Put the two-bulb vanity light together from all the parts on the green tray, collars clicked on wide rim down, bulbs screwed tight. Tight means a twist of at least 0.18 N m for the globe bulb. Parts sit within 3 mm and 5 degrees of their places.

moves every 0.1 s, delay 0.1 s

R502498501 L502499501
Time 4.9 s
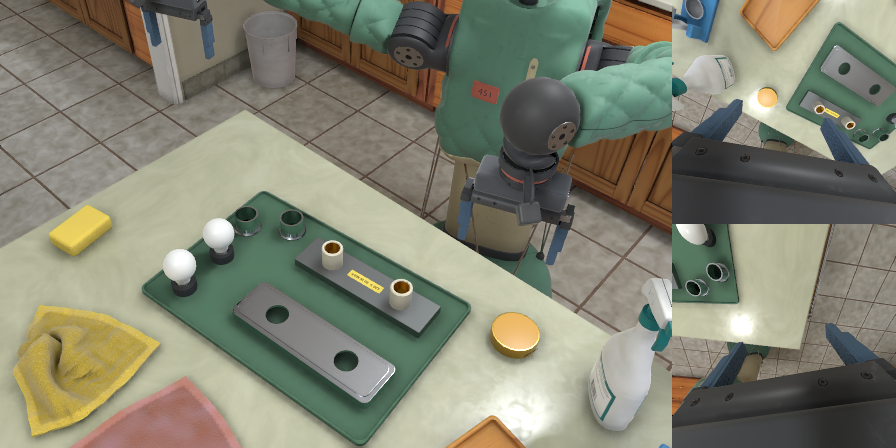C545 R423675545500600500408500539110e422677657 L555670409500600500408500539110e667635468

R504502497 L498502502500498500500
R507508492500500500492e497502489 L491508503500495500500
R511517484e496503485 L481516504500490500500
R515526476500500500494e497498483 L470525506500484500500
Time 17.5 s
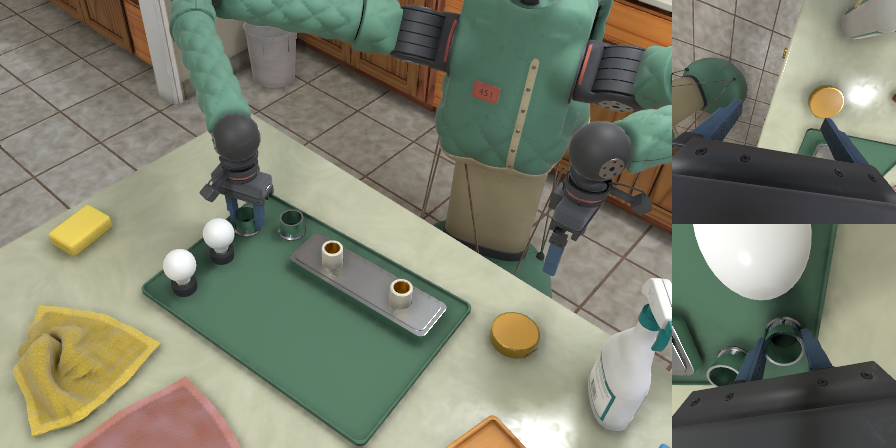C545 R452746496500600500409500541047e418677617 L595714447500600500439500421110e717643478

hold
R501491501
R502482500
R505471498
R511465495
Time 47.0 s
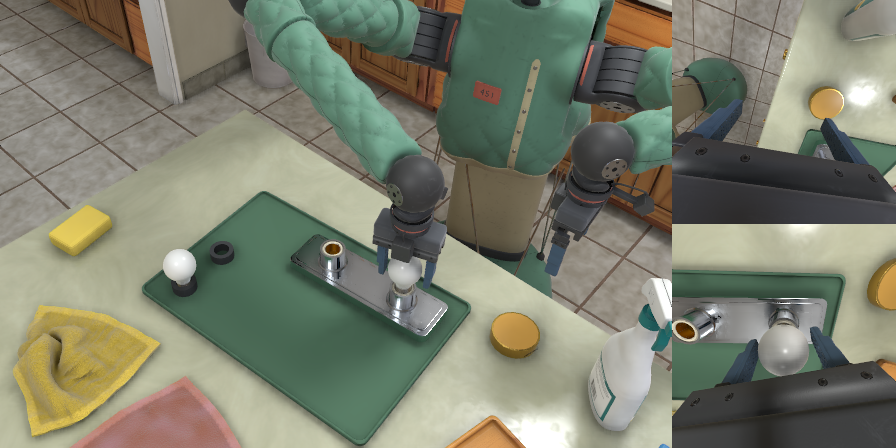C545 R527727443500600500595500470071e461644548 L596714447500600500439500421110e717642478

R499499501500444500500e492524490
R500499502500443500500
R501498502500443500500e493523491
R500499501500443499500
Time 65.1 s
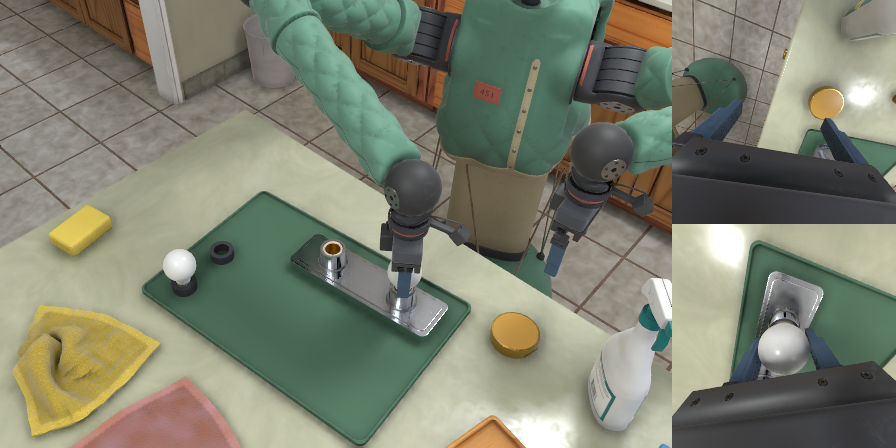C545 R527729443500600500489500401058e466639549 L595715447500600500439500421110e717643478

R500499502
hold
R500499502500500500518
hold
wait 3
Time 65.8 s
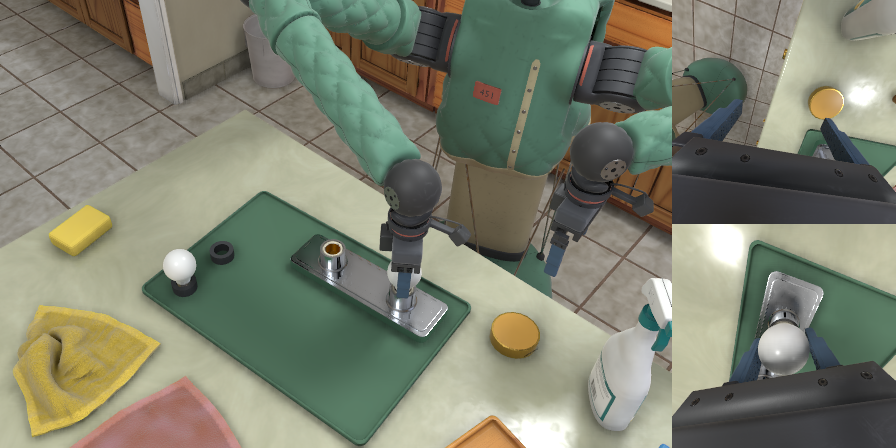C545 R527729443500600500489500401058e466638549 L595715447500600500439500421110e717643478

hold
hold
hold
R499496501500498500500
R500488501500493500500
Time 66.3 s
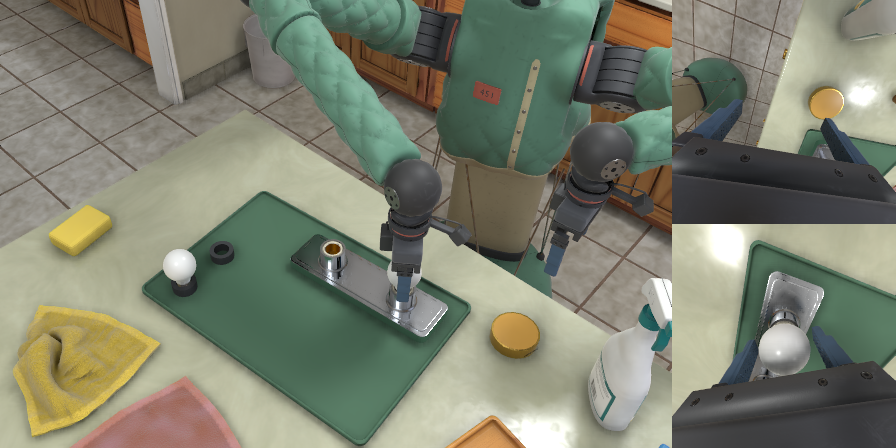C545 R527729443500600500489500401076e466638549 L595714447500600500439500421110e717643478

R500479502500488500500
R499470502500483500500
R495466502500480500500
R484471503499480500500
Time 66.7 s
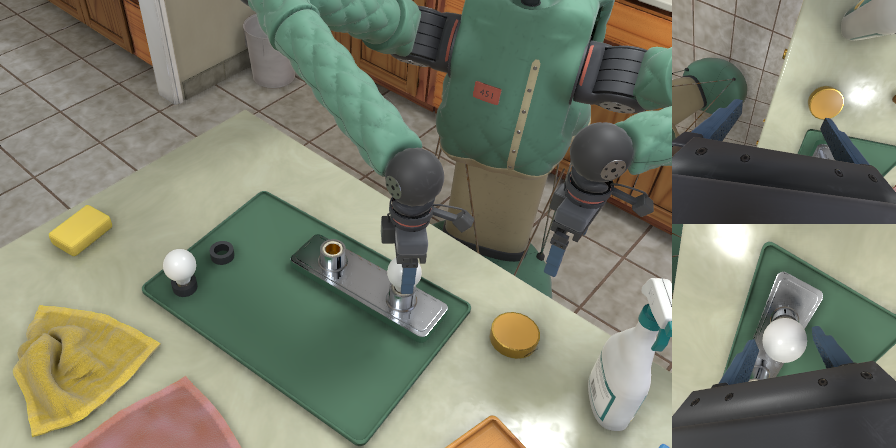C545 R527722443500600500505500400076e465638551 L595715447500600500439500421110e717643478

R472481504499478500500
R460488506500469500500
R452494507500462500503e474523510
R446497507500461500500
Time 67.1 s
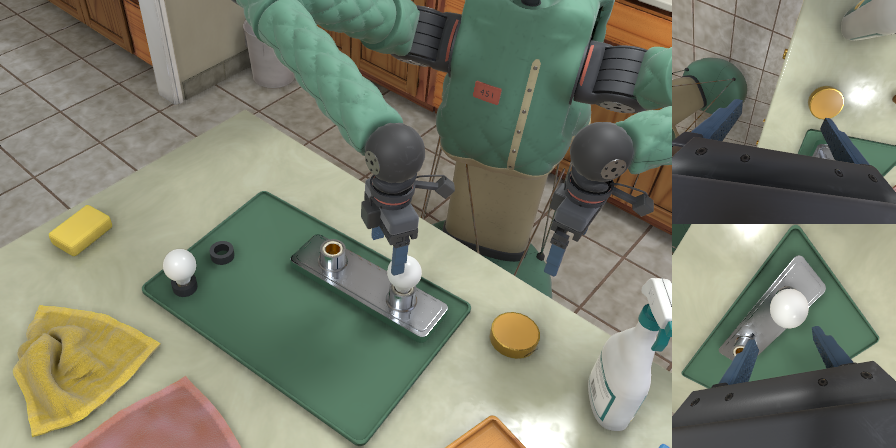C545 R516712444500600500540500408076e457641556 L595714447500600500439500421110e717642478

R446498508500464500500
R445499508500465500500
R446499508500466500500e479522513
R446499508500467501500
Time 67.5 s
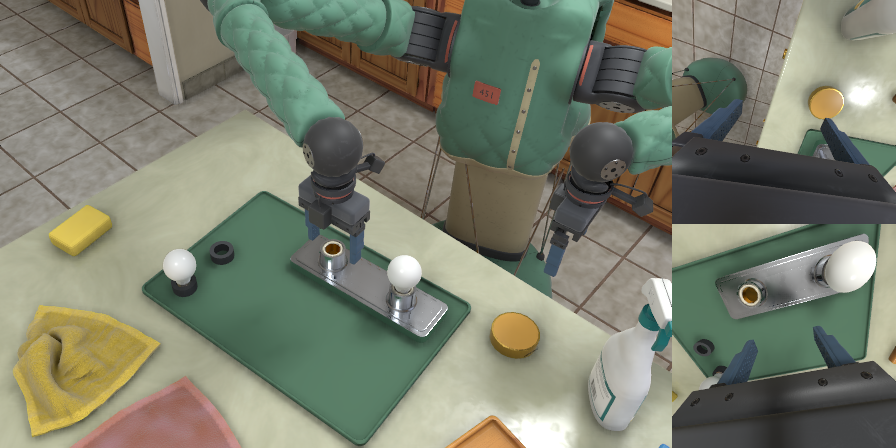C545 R494712447500600500582500443079e445651565 L595715447500600500439500421110e717643478

R446499508500467501500
R445499507499466500500
R446499507500466500500
R445499508500466500500e488518508
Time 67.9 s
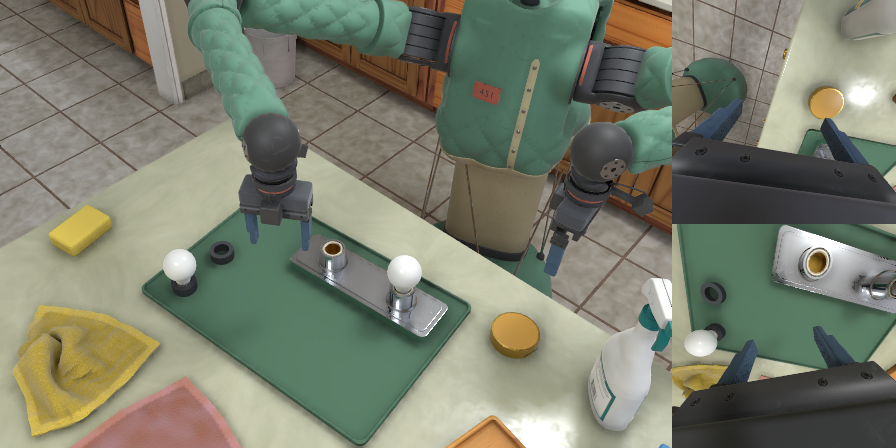C545 R470712450500600500599500488079e436659573 L595714447500600500439500421110e717643478

R448499507500465500503e491515506
R448499507499461501500e491516504
R452501507499459501500e492517502
R455503506500460500500e494516500
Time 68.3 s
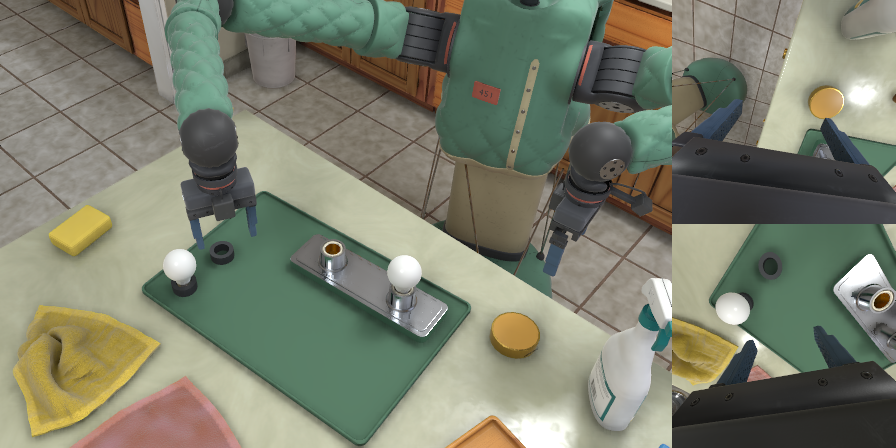C545 R448712453500600500592500540082e431665579 L595714447500600500439500421110e717643478

R462506505500467500500
R468511504500476501500
R474515504500483501500
R486515503500488500500
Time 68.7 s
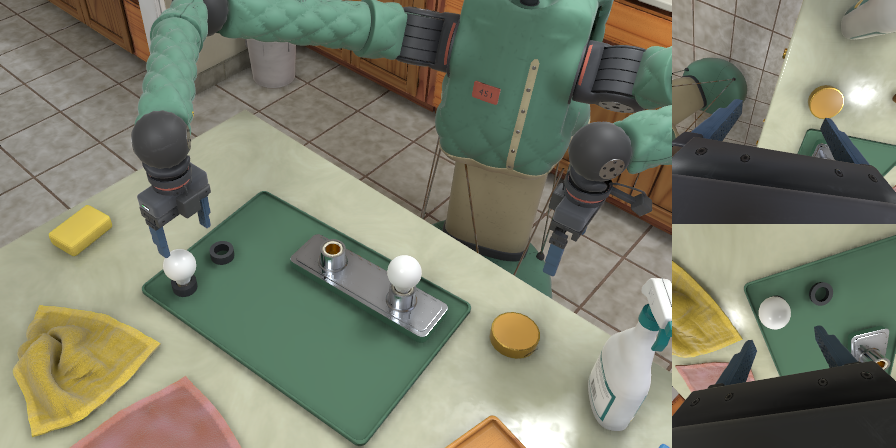C545 R430716455500600500562500578082e428671582 L595714447500600500439500421110e717643478

R495512502500492500500
R501505501500496501500
hold
hold
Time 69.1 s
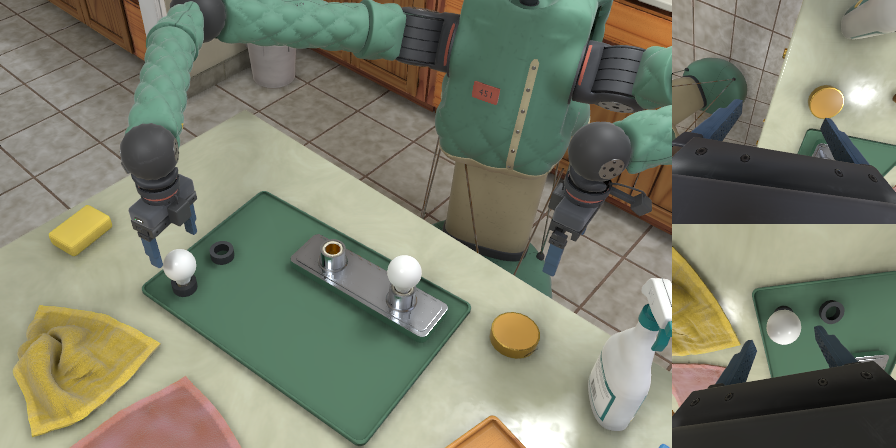C545 R426721456500600500551500586082e426674583 L595714447500600500439500421110e717643478

hold
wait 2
R502498500
hold
R502498500
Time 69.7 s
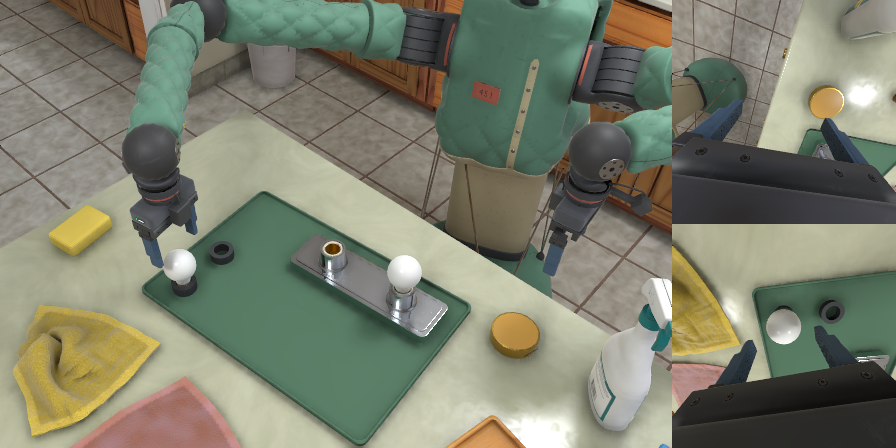C545 R426721456500600500552500586082e426674583 L595714447500600500439500421110e717643478

hold
hold
R501504501
R501512501
R501521501
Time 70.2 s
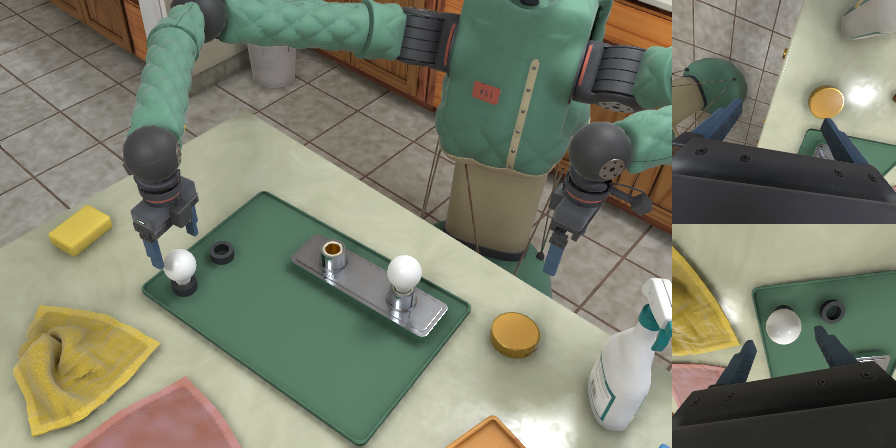C545 R426723456500600500552500586082e426674583 L595714447500600500439500421110e717643478

R501526500499500500500
R501526501e499511493
R501524501e500509492
R501516501
